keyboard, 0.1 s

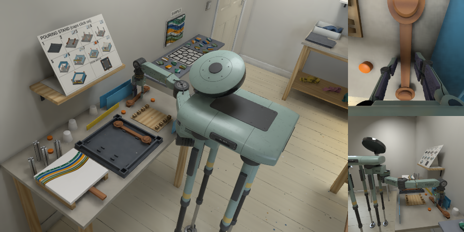R -112 1239 1771, 0 100 0, -90 0 43, 42. Base. Camera 2085, 7 62 78, 99 -11 0

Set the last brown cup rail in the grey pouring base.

> f2
